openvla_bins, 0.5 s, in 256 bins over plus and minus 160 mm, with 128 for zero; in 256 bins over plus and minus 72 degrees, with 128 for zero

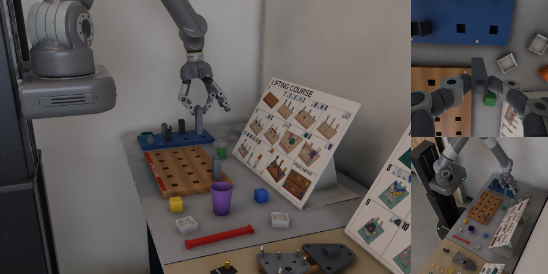R -24 -102 1339, 7 94 35, 95 -16 26, 15, tips 0 -21 175, 30 101 174, 0 18 177, -30 98 175. Base. Camera 1282, -1 -95 -32

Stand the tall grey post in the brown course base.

112 161 75 128 129 128 0 128 127 129 128 124 129 128 128 128 128 125 129 128 128 128
